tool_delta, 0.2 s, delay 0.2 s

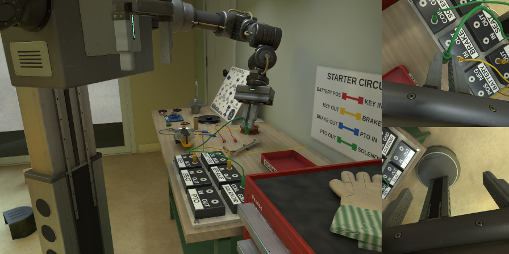R -73 34 519, 0 100 0, -43 0 -91, 110. L 165 262 864, -26 88 -39, -83 0 56, 11. Base. Camera 454, -1 29 96, 100 3 0

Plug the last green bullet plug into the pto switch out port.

R500500500 L579500544516522475489 B500500500
